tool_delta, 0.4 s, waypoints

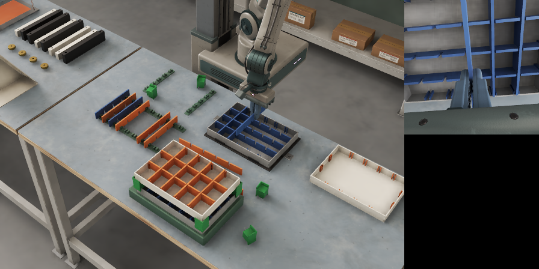R 177 1255 1386, 0 100 0, -78 0 62, 3. Base. Camera 1345, 0 70 72, 100 0 0

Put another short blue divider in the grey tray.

R496492516500500500497 B500500500
